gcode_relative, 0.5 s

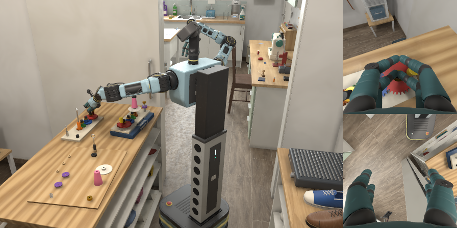R 389 -334 396, 0 0 -100, 0 100 0, 112, tips 19 -66 131, 19 66 131, -19 66 131, -19 -66 131. L 631 417 93, 69 15 -71, 22 -98 1, 0, tips 19 5 131, 19 -8 130, -19 -11 131, -19 1 127. Base. Camera -1185 1294 979, 67 -61 -43, -67 -74 -1

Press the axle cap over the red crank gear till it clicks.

T1 G91 G1 X2.0 Y1.1 Z-0.4
T2 G91 G1 X-4.1 Y5.7 Z30.8
T2 M100 (middle) 0.0 -1.5 0.9
